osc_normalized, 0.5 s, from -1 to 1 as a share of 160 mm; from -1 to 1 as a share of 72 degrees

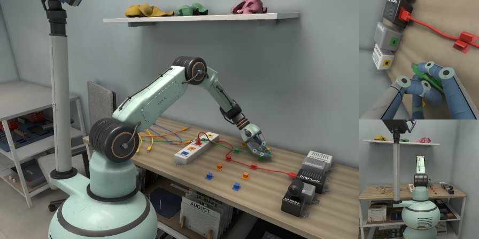R 548 -293 41, -5 -74 -67, 6 66 -75, 21, tips 0 27 102, 11 -1 145, -16 4 148. Base. Camera -478 -604 622, 73 57 -37, 60 -80 -3

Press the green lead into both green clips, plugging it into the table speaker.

[0.002, -0.068, -0.124, 0.000, 0.000, 0.000, 0.92, 0.000, 0.000, 0.000, 0.000, 0.000, 0.000, 0.000, 0.000, 0.000, 0.000, 0.000, 0.000]
